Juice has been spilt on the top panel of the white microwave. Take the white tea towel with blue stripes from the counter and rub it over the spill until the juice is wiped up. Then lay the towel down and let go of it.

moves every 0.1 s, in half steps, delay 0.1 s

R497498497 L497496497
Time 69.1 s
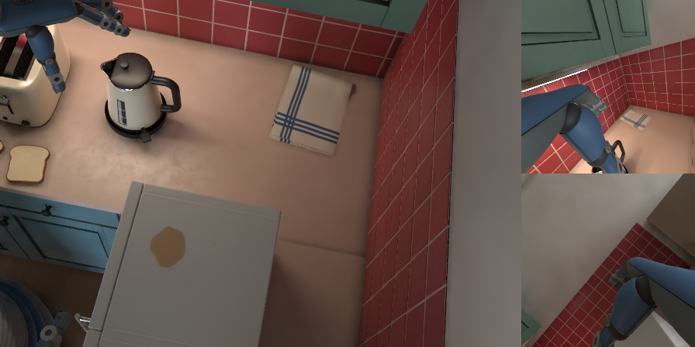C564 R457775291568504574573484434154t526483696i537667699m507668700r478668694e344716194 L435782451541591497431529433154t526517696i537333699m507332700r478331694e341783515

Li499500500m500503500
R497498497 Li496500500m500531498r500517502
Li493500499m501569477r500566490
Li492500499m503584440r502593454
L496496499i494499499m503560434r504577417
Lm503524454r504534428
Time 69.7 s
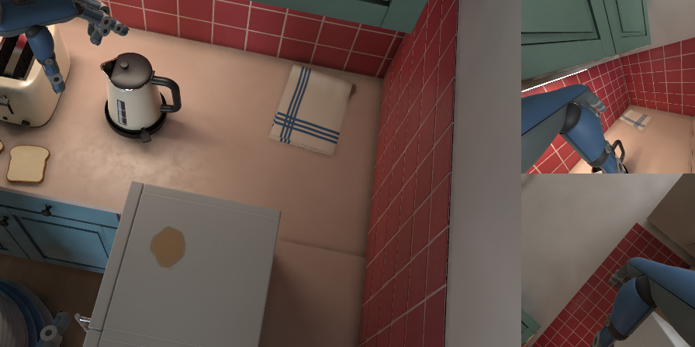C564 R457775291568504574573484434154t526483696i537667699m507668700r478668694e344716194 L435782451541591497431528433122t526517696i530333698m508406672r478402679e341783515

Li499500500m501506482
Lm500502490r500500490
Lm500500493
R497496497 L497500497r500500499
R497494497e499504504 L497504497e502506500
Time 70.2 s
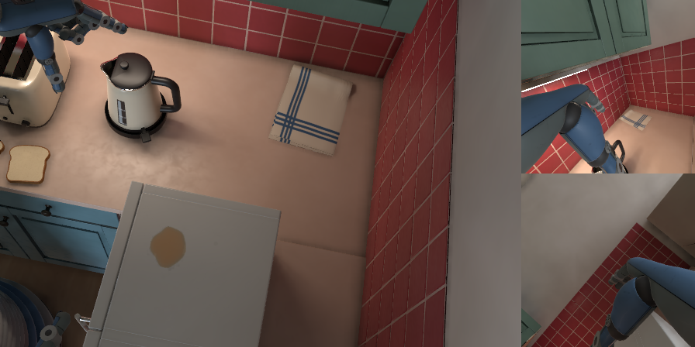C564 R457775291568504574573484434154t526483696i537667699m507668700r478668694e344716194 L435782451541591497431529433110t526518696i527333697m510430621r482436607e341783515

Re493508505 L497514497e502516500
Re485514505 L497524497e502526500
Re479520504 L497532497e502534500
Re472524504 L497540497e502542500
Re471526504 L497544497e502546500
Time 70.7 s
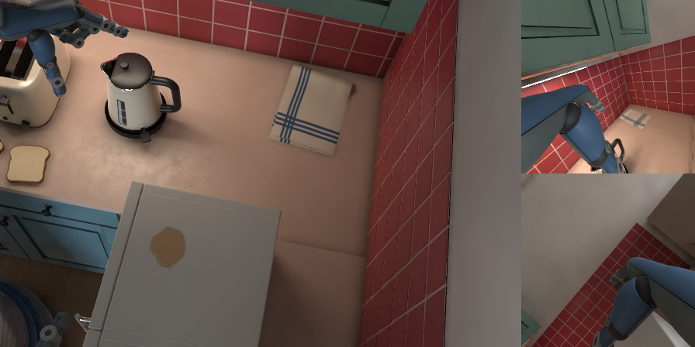C564 R457775291568504574573484434154t526483696i537667699m507668700r478668694e341717194 L435786451541591497431529433111t526518696i527333697m511430620r482436607e341787515

Re470528506 L497546497e500548500
Re470528506 L496546499e500548500
R496496499e470528508 L496544499e500548500
Re474528507 L498540500e502544500
R497498497e480524508 L498534498e502536498
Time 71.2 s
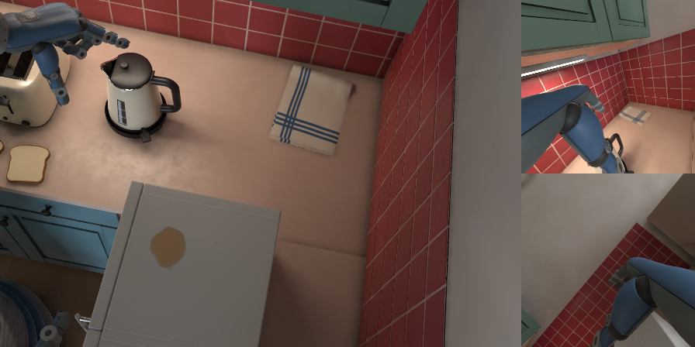C564 R457775291568504574573485434154t526483696i537667699m507668700r478668694e333722195 L435796451541591497431529433111t526518696i527333697m511430620r482436607e341797515

Re489518506 L498524498e502526500
L497514497
R497498497
hold
hold
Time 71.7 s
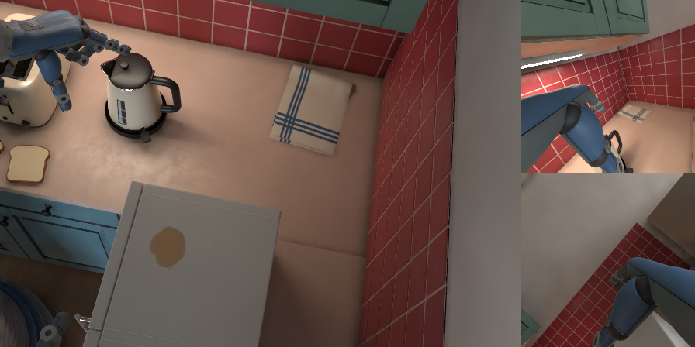C564 R457775290568504574573484434154t526483696i537667699m507668700r478668694e329726195 L435801451541591497431529433111t526518696i527333697m511430620r482436607e341802515

L518504500499496496500t500497501i500503501
L542512503497490493500t500489502i499511503
L578526509495482487500t500488501i499511502
R498498498 L601536514491476484500t500489500i500513501
L617546519490472481500t500489500i500511500e530470492
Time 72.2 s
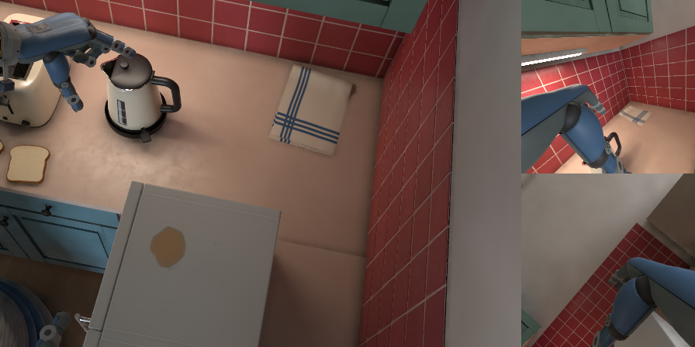C564 R457775291568504573573484434154t526483696i537667699m507668700r478668694e329726195 L441803452544590498435530430095t527508698i526343700m511430620r482436607e342801515

L622550522488472479500t500487500i500511500
L624556524488472479500t500486500i500511500
L628560525488472479500t500489500i500510500
L623562526490474481500t500494500i500505500m500500499r500500499
L619564528490476481500t500499500m500501500r499500500
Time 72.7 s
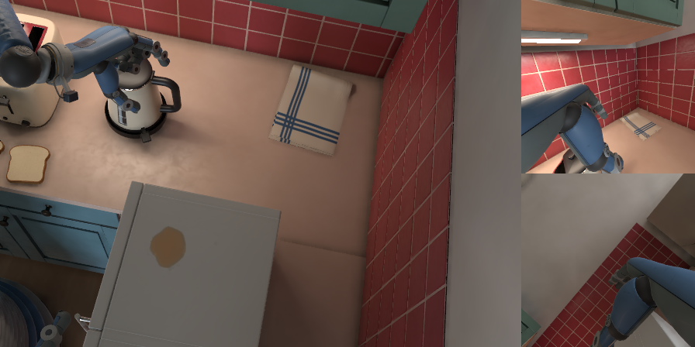C564 R457775291568504573573484433154t526483696i537667699m507668700r478668694e329726195 L467814456553585500454529416068t527489698i527361700m511430620r482436607e349793512

L616566529489478483500t500496500i500505500m500500499r500500499
L614566531487478483500t500486500i501515500m500500495r500499496
L614568531487478483500t500497500i500502500m500499500r501500500
L612570530487478485500t500504500i500495500m500500502r500500502
L612574532489480485500
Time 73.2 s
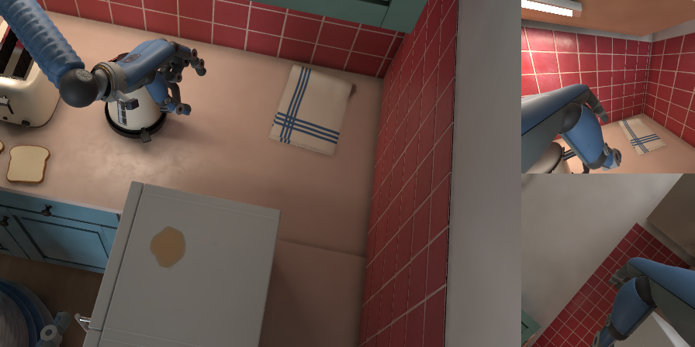C564 R457775291568504573573484433154t526483696i537667699m507668700r478668694e329726195 L492828463561579502471525408051t527478698i527372700m511430616r482435604e362784506

L610574532488480487500
L609576534488482487500
L607576535488482489500
L607578535488482489500
L605578535488484489500
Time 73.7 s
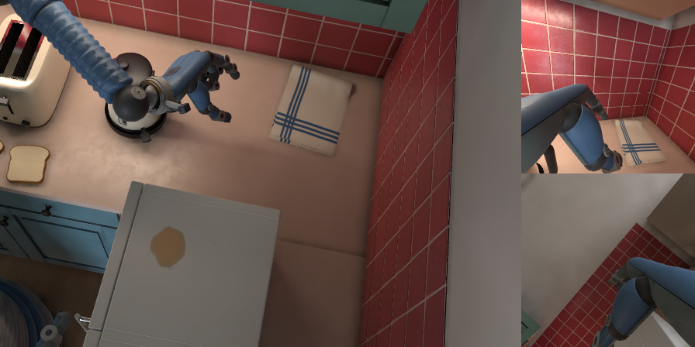C564 R457775291568504573573484433154t526483696i537667699m507668700r478668694e329726195 L516844470566575504486518403063t527486698i527364700m511430620r482435607e378780496

L605580535488484489500e593530430
L603580534490484492500e592540426
L603582534490484492500
L601584534490486492500
L601584534490488492500
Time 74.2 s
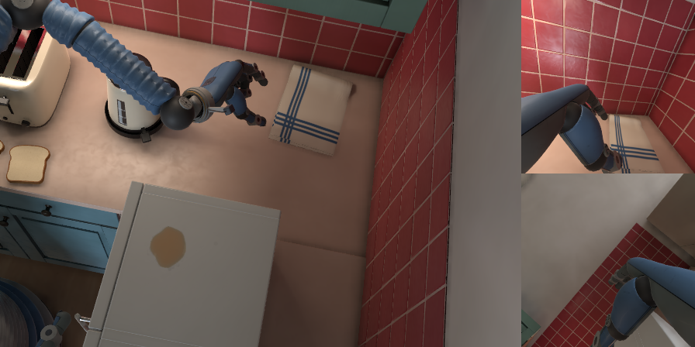C564 R457775291568504573573484433154t526483696i537667699m507668700r478668694e328726195 L538862478569572506498510401063t527486698i527364700m511430620r482435607e395785482

L599584535491488494500
L595580533493490494500
L590576529493490494500
L579570525495492493500
L569562523497492493500
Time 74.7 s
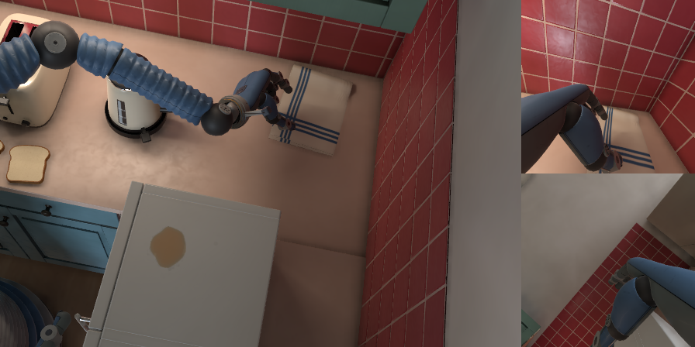C564 R457775291568504573573484433154t526483696i537667699m507668700r478668694e328726195 L561882486570571505506501400063t527486698i527364700m511430620r482435607e414801461

L556550516
L543538511501496496500
L525522505
hold
hold
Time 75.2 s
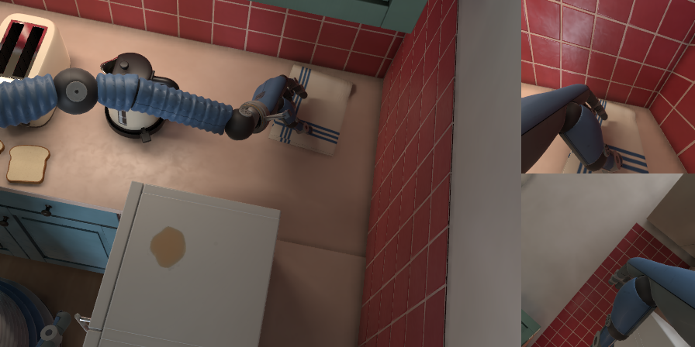C564 R457775291568504573573484433154t526483696i537667699m507668700r478668694e328726195 L572892489571570506509499400063t527486698i527364700m511430620r482435607e421815446

L493494496
hold
hold
hold
hold
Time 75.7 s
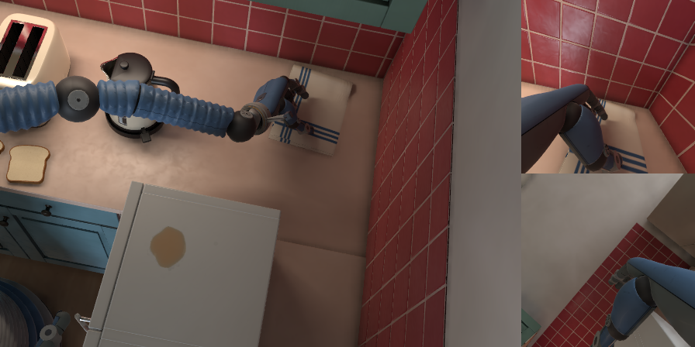C564 R457775291568504573573484434154t526483696i537667699m507668700r478668694e328726195 L573892490571570507509500400063t527486698i527364700m511430620r482435607e421817444

hold
Le502530482
hold
L490494498e499538485
Le501540484
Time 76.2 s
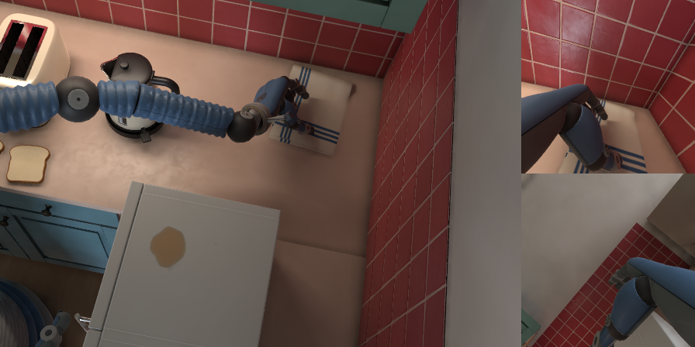C564 R457775291568504574573484434154t526483696i537667699m507668700r478668694e328726195 L573892489571570507509500400063t527486698i527364700m511430620r482435607e421817445

hold
Le500538482
hold
Le500536480
hold
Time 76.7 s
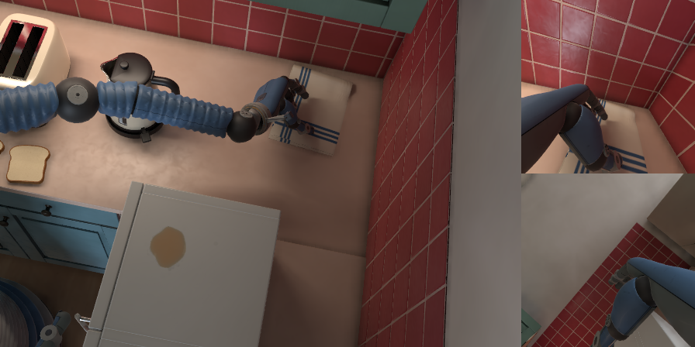C564 R457775291568504574573484434154t526483696i537667699m507668700r478668694e328726195 L573892489571570507510500400063t527486698i527364700m511430620r482435607e420822446

Le503536474
hold
Le504534472
hold
Le504532470
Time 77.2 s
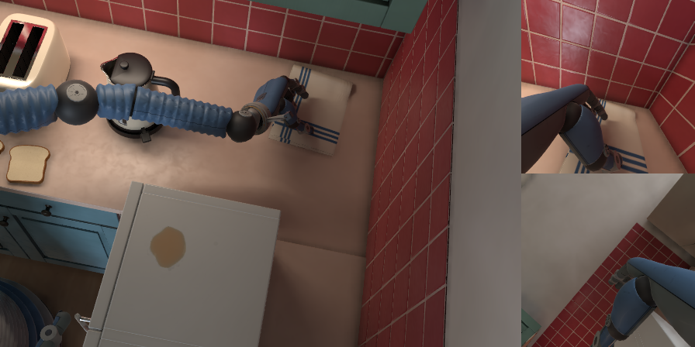C564 R457775291568504574573484434154t526483696i537667699m507668700r478668694e328726195 L573892489571570507509500400063t527486698i527364700m511430620r482435607e418827447

L492496498
L493500496
L492506498
L493508496
L493508496
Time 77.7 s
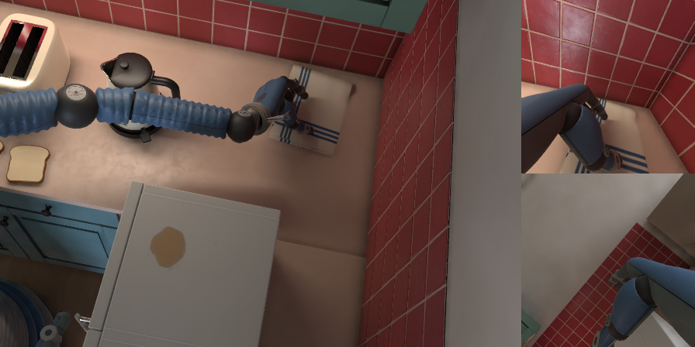C564 R457775291568504574573484434154t526483696i537667699m507668700r478668694e328726195 L573893490571570507509500400063t527486698i527364700m511430620r482435607e418830447

L493508496
L491508496
L490508498
L491508496
L491508496
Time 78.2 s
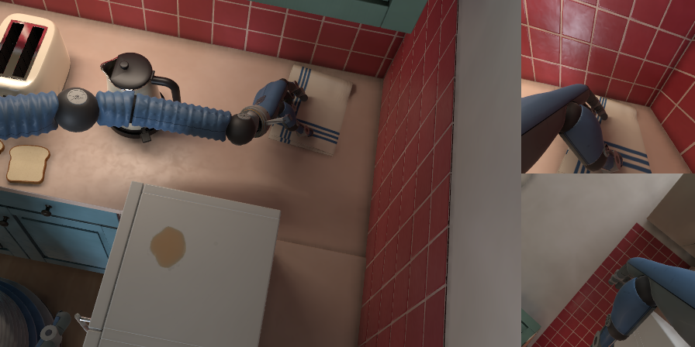C564 R457775291568504573573484434154t526483696i537667699m507668700r478668694e328726195 L573896490572569507510500400063t527486698i527364700m511430620r482435607e418831445

L491492496t498500500
hold
hold
Lt497500500
hold
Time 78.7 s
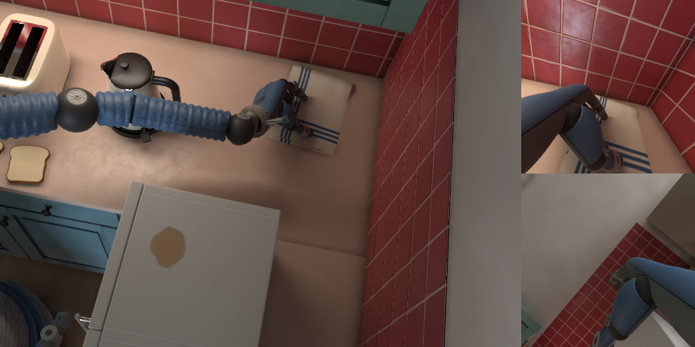C564 R457775291568504574573484434154t526483696i537667699m507668700r478668694e328726195 L573896490572569507510500400063t528486698i527364700m511430620r482435607e418831445

hold
hold
L493498496
L493502496
L491506496t497501499
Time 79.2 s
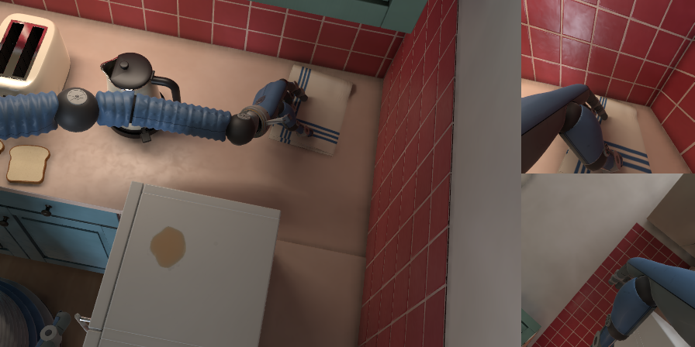C564 R457775291568504573573484434154t526483696i537667699m507668700r478668694e328726195 L573896490572569507510500400063t527486698i527364700m511430620r482435607e418831445

L491506496
hold
Lt498494500i499505499
Lt499487501i500511500
L490504498t499487501i500512500
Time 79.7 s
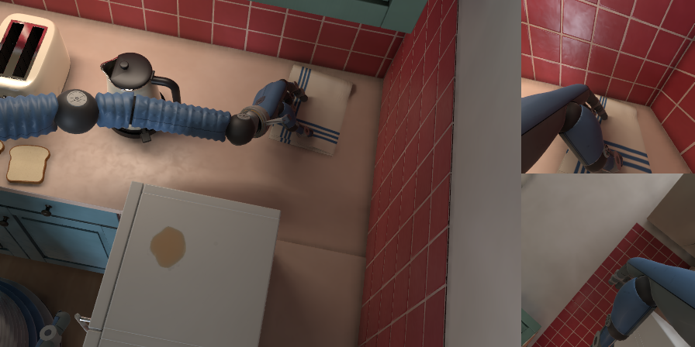C564 R457775291568504574573484434154t526483696i537667699m507668700r478668694e328726195 L573896489572569507509500400063t528486697i527365700m511430620r482435607e419831444

Lt498489500i499512500
Lt497491500i499512500
Lt497491500i500512500
Lt497490500i500511500
L490504498t497490499i500506499
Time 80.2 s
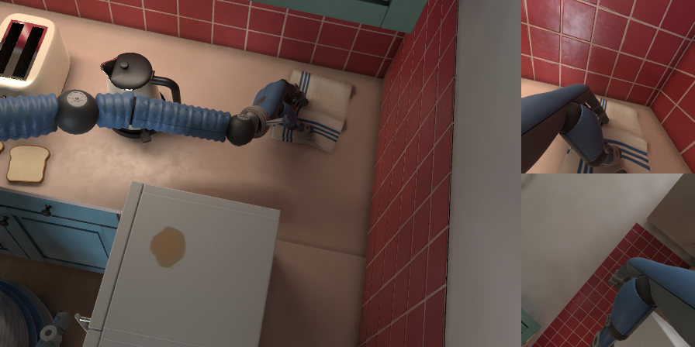C564 R457775291568504573573484434154t526483696i537667699m507668700r478668694e329726195 L573896489572569507509500400042t529472699i527380700m511430620r482435607e419831444

Lt497498499
Lt497488497i501515497m500500497r500500497
Lt498478495i502525495m500501495r500500495
Lt499472494i504528494m500501495r500500495
Lt499477495i503520495m500500495r500500495
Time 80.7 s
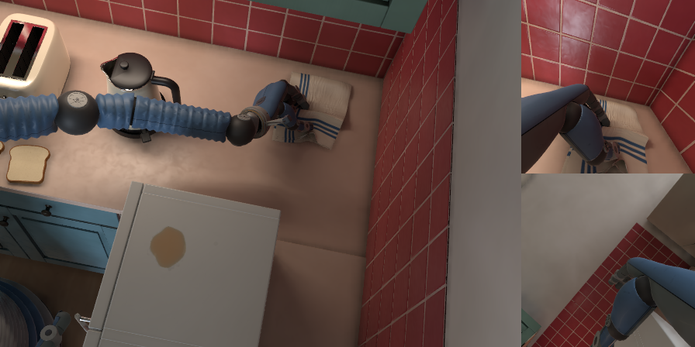C564 R457775291568504573573484434154t526483696i537667699m507668700r478668694e329726195 L573897489572569506509500400020t530460697i529397698m511430616r482435604e419831444

L488500499t498484497i502513497m500500495r500500495
Lt498488498i501510498m500500495r500499495
L488500499t498488497i502511497m500500495r500499496
L488502499t498486496i502514496m500500495r500499496
Lt498485496i502515496m500500495r500499496
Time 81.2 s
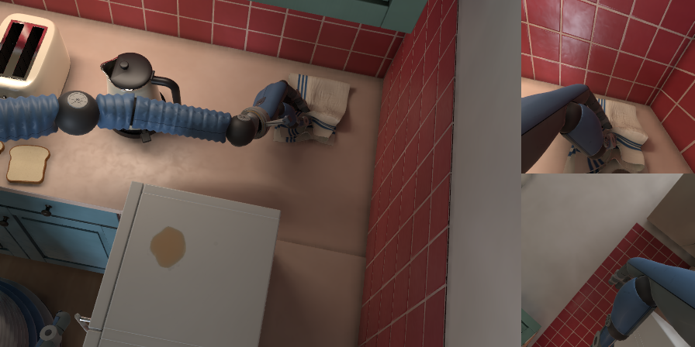C564 R457775291568504574573484434154t526483696i537667699m507668700r478668694e328726195 L573897489572569507509500400000t531442694i531411696m511430608r482434596e419831443

L488504499i502516495m500499496r500499496
Lt498483495i503517494m500499497r500498497
Lt498482495i503518494m500498497
Lr500498499
Lt498481494i503519493
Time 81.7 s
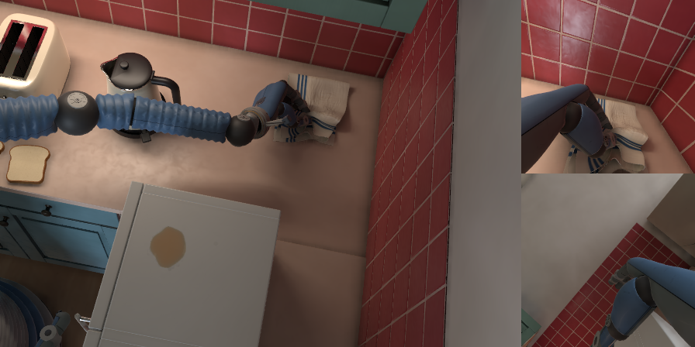C564 R457775291568504574573484434154t526483696i537667699m507668700r478668694e328726195 L573897489572569507509500400000t531441695i530412697m511429602r482432591e419832443

Lt499480493i504521492
hold
hold
hold
hold
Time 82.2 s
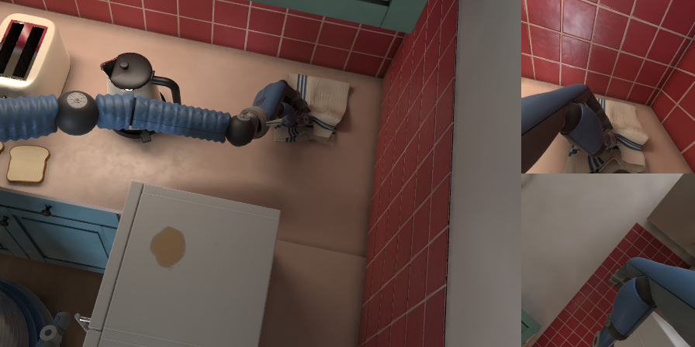C564 R457775291568504574573484434154t526483696i537667699m507668700r478668694e329726196 L573897489572569507509500400000t531441696i531412698m511428601r482431590e419832444

L494494490t498479493
L498480481
L501458467i503521492
L504432454
L502402441500502500500i503522491
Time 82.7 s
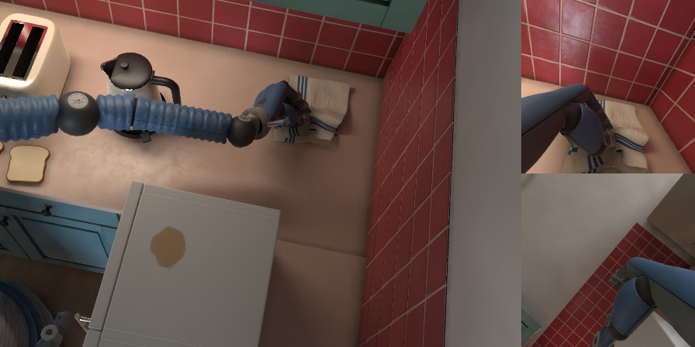C564 R457775291568504573573484434154t526483696i537667699m507668700r478668694e328726195 L574896488572570507509500400000t531439696i531412698m511428601r482431590e419831443

L500384433500504500500t498480493
L497374428
L494370425500506500500
L489370426500508502500t499479493e500456508
L483370427500510502500
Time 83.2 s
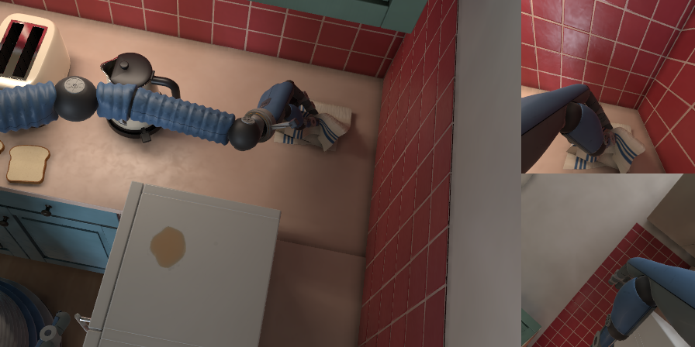C564 R457775291568504574573484434154t526483696i537667699m507668700r478668694e328726195 L575873473572569506508501400000t531440696i531413698m511428601r482431590e419819450

L476370429500510500500
L470370430500510500500i504523491
L464372429500510500500
L462372430498510500500
L458374430500512500500t499478492e495460515
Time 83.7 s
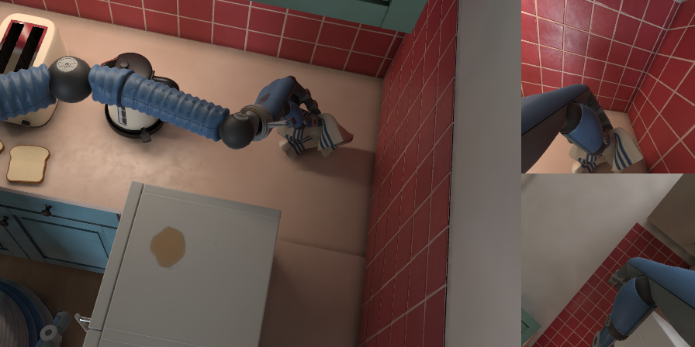C564 R457775291568504574573484434154t526483696i537667699m507668700r478668694e328726195 L570848459572569502502502400000t531440696i531413699m511428601r482431590e416810457

L453376431500514500500e495464513
L448380429500514500500
L443382431500514500500
L440382428500516500500
L436386427500516500500
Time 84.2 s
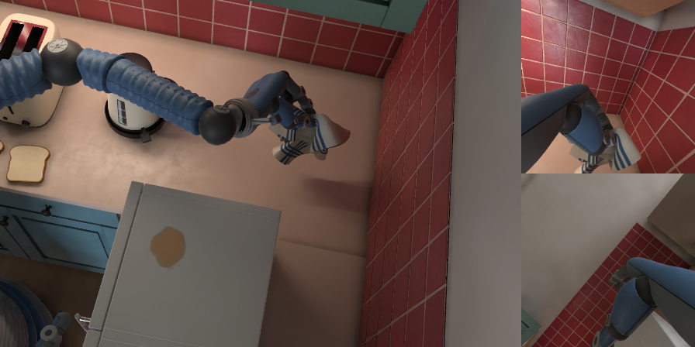C564 R457775291567504574573484434154t526483696i537667699m507668700r478668694e328726195 L560824444573569497493502400000t531440696i531413699m511428601r482431590e413802463

L432390426500518502500e489466512
L426394425500518502500e492470509
L422398424500520502500
L419402421500520500500
L415408418500520500500
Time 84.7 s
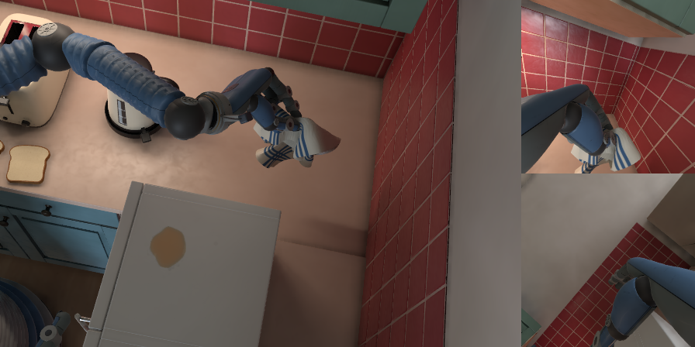C564 R457775291568504574573484434154t526483696i537667699m507668700r478668694e328726195 L548805431572569489483503402000t531440696i531413699m511428601r482431590e410796467

L412416416502522500500
L408424415502524500500e492478507
L406432412502524500500
L403444410500526502500
L399454407500526502500
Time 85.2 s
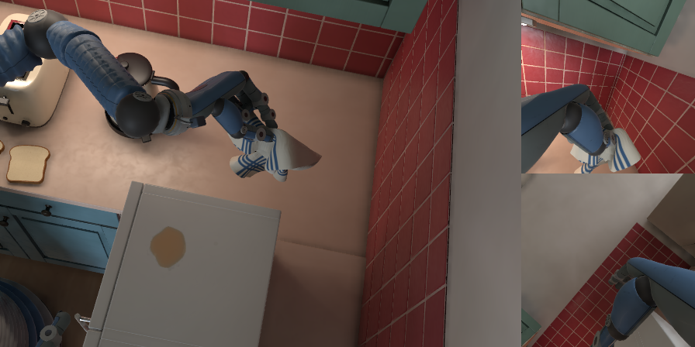C564 R457775291568504574573484434154t526483696i537667699m507668700r478668694e328726195 L529789412570568479467505406000t531440696i531413699m511428601r482431590e406790471

L398468404500528502500e492492509
L396482404500528500500e494500507
L398500402500530500500e497508505
L399514401500530500500e499512504
L403530401502528502500e501516504
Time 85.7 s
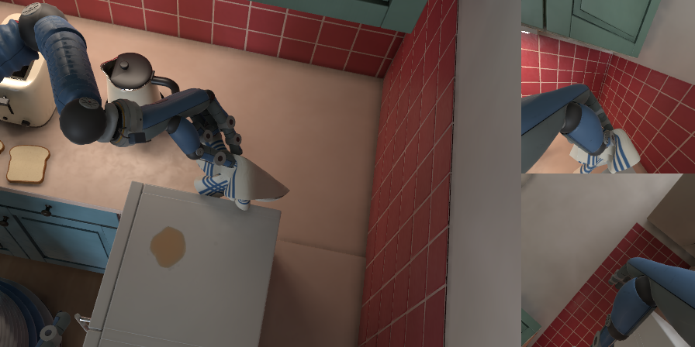C564 R457775291568504574573484434154t526483696i537667699m507668700r478668694e329726195 L508784392566567467451506413000t531440696i531413699m511428601r482431590e404789473

L406542402502528502500e504518499
L412556405502526502500e507524497
L417568409500524502500e509532496
L421580411500524502500
L426588415500522502500
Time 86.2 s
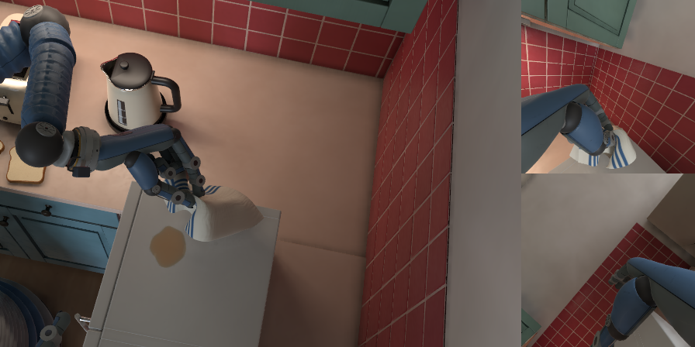C564 R457775291568504574573484434154t526483696i537667699m507668700r478668694e329726195 L492793374561567458438507422000t531440696i531413699m511428601r482431590e405792473

L432594416500520502500
L438596419500518502500e519542478
L446592427500514502500e522544472
L453578441500510502500e522544472
Re510504502 L465560456e517532477
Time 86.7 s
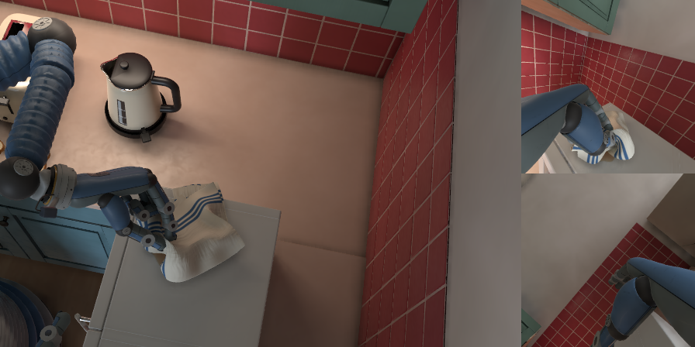C564 R457775290568504574573484434154t526483696i537667699m507668700r478668694e329726196 L479813358556567450429507430000t531440696i531413699m511428601r482431590e408800471

L472542467e514520483
L484526480e509512486
Re506506501 Li503523491e504508493
hold
L498504500502502502500
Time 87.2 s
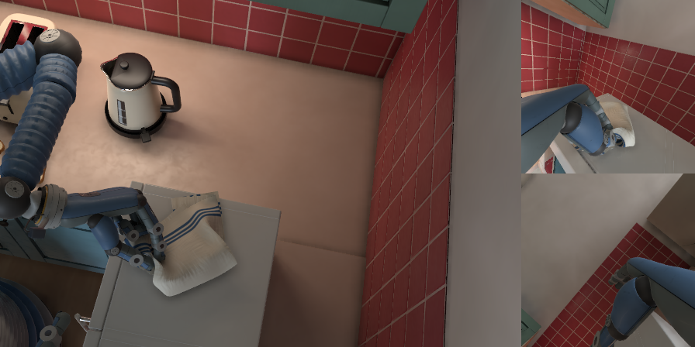C564 R457775290568504574573484434154t526483696i537667699m507668700r478668694e328726196 L474821351555566449428507431000t530440697i531413699m511428601r482431590e410804467

Li504524491
hold
hold
Lt500475491
L495504505
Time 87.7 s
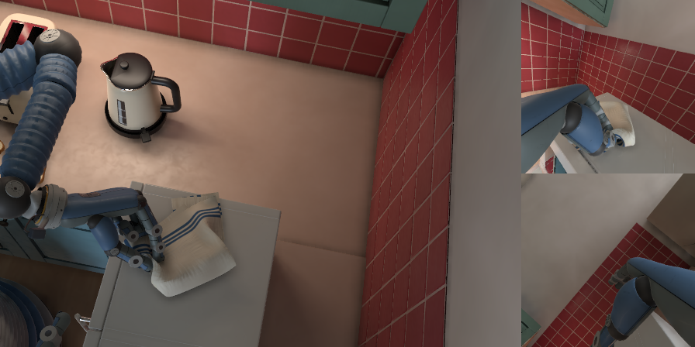C564 R457775290568504574573484434154t526483696i537667699m507668700r478668694e329726196 L473821351554567449427507432000t530441697i530414699m511428601r482431590e410804467

L490508516i505524490
L484510535
L482510557i504524490
L490506574
L508502579
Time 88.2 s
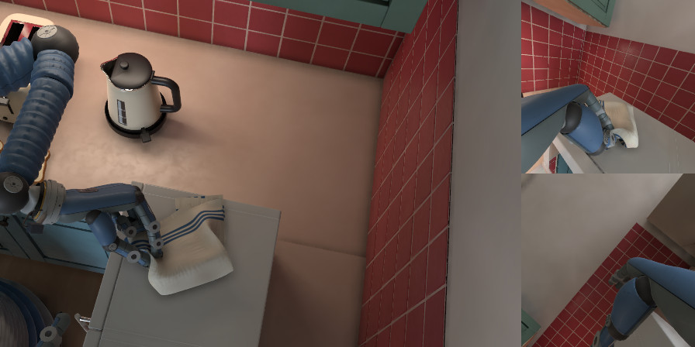C564 R457775290568504574573484434154t526483696i537667699m507668700r478668694e329726196 L472822355554567449427507432000t529440697i534414700m511428601r482431590e407804471

L532500572
L553498556
L569500531
L577502504
L571502476
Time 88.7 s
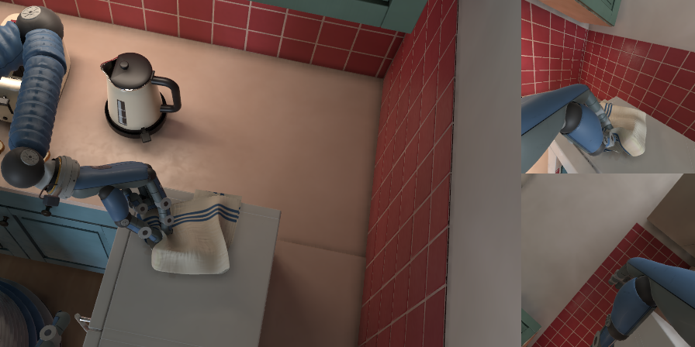C564 R457775291568504574573484434154t526483696i537667699m507668700r478668694e329726196 L478823368553567448426506433000t528440697i532414699m511428601r482431590e397804483

L559502451
L537502432
L511502419
L483500419
L455500425
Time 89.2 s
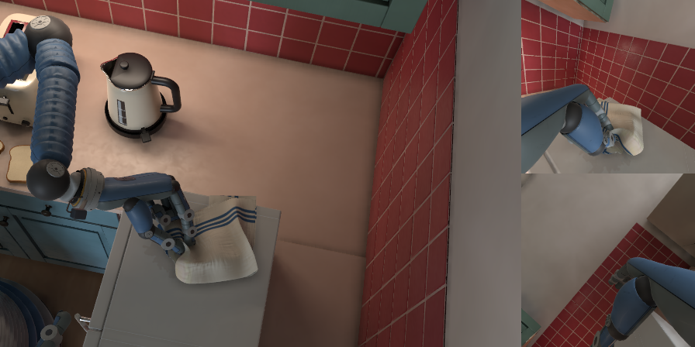C564 R457775291568504573573484434154t526483696i537667699m507668700r478668694e329725196 L490824360553568449427506432000t528440697i532414699m511428601r482431590e405803475

L434500447
L420502471
L418502501
L424502529
L442502553
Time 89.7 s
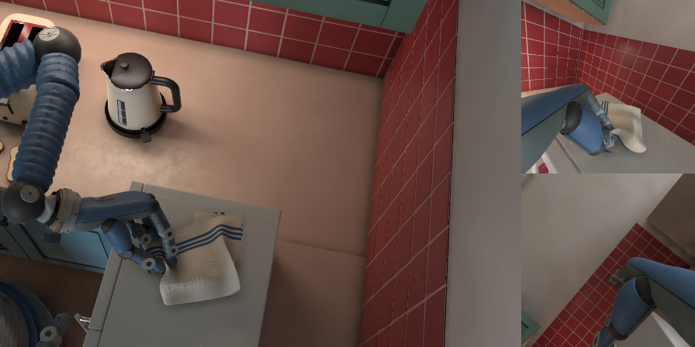C564 R457775290568504574573484434154t526483696i537667699m507668700r478668694e328726196 L478824350554567449427507432000t528440697i532413699m511428601r482431590e410801467

L464502572
L491504578
L518504578
L543504565
L564502544
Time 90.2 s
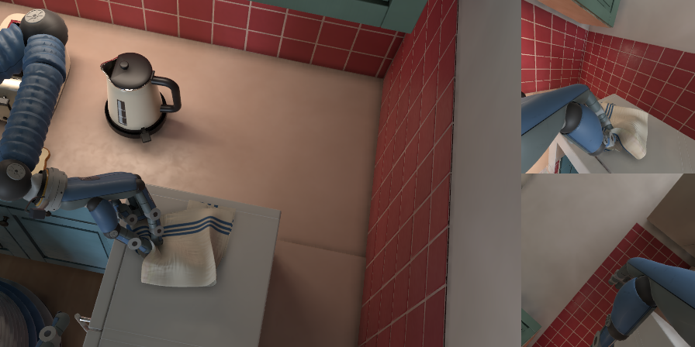C564 R457775290568504574573484434154t526483696i537667699m507668700r478668694e329726196 L473824364554567448427507432000t528440697i532414699m511428601r482431590e398801483

L574502518
L576504488
L564504460
L546502438
L518502426
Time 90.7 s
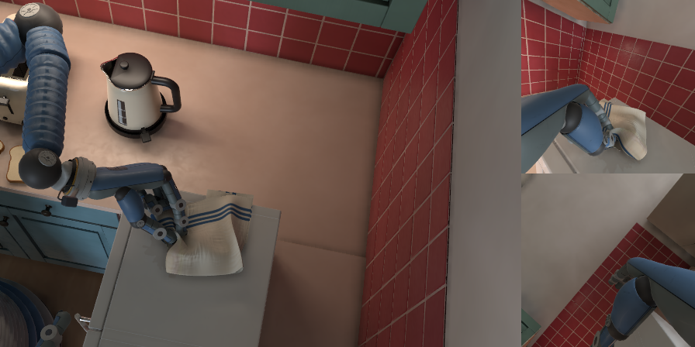C564 R457775291568504573573484434154t526483696i537667699m507668700r478668694e329726196 L487824365553567448426506433000t528440697i532414699m511428601r482431590e401800479

L493502421
L466502429
L445502443
L431502467
L428502491
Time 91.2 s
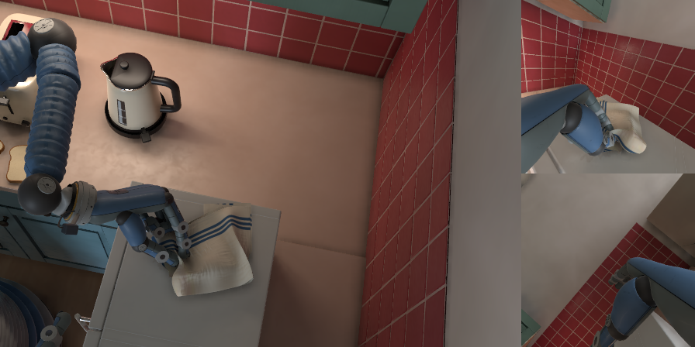C564 R457775290568504573573484433154t526483696i537667699m507668700r478668694e329726196 L486824353554567449427506432000t528440697i532413699m511428601r482431590e408799470

L433502516
L445502537
L464502552
L485502560
L508504559
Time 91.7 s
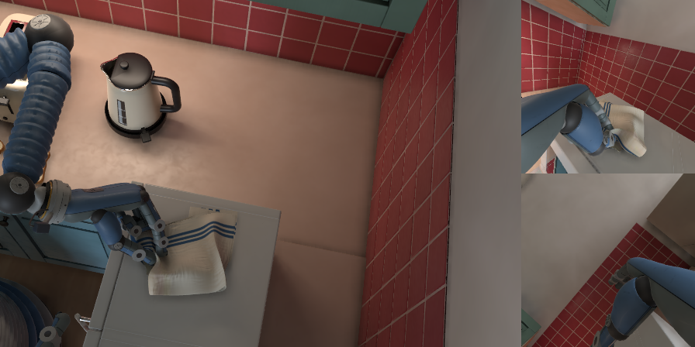C564 R457775290568504574573484434154t526483696i537667699m507668700r478668694e328726196 L474824356554566449427507432000t528440697i532414699m511428601r482431590e405797474

L526504551
L539504537
L545502520
L542502505
L534502493
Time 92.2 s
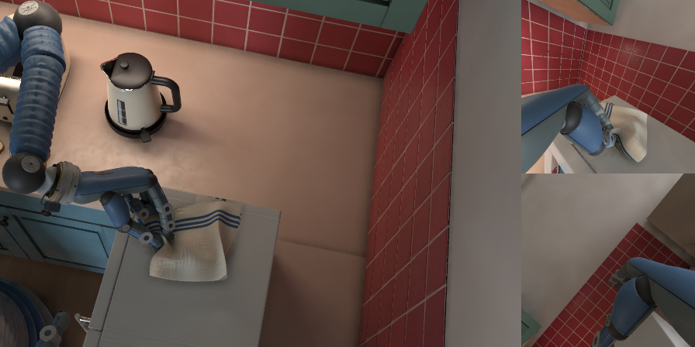C564 R457775291568504574573484434154t526483696i537667699m507668700r478668694e329726196 L479824365553567448426506433000t528440697i532414699m511428601r482431590e398798482

L524502491
L512502490
hold
hold
hold
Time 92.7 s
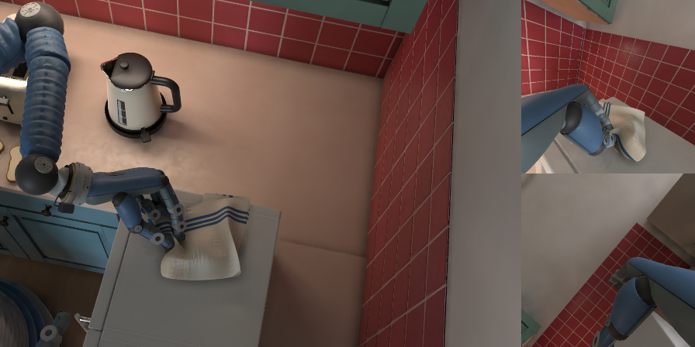C564 R457775291568504574573484434154t526483696i537667699m507668700r478668694e329726196 L484824364553567449427506432000t528440697i532414699m511428601r482431590e399798481

L503492503
L510480510
L520458523
L527436535500498500500
L536412551500496500500e485480513
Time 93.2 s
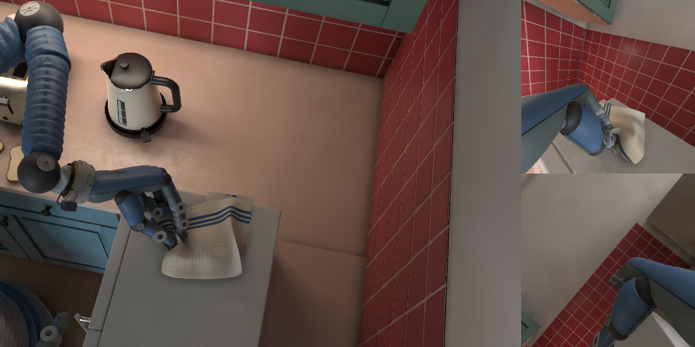C564 R457775290568504573573484434154t526483696i537667699m507668700r478668694e329726196 L486822366553567449427506432000t528440697i532414699m511428601r482431590e399797481

L544396563500492500500
L551390568498488500500
L552390571498484498500
L555394575498480498500
L559398580500476498500
